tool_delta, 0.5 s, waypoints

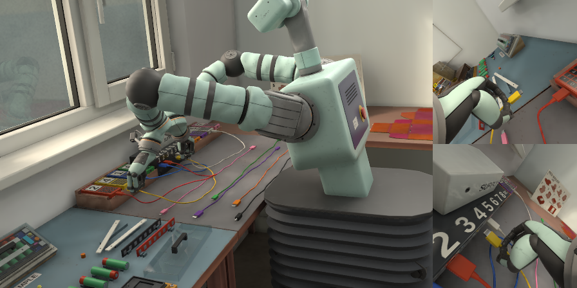R -150 540 1555, -10 99 5, 50 1 87, 0, tips 14 34 91, 16 45 93, 6 37 54. L -264 506 1215, -11 99 4, 35 0 94, 0, tips 15 -33 91, 16 -45 92, 5 -38 52. Base. Camera 573, -2 30 95, 100 8 0

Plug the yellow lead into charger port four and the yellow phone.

R499502500t503516489i503485489m500500499 L500501499t502484489i503515490m500500500 B500500500
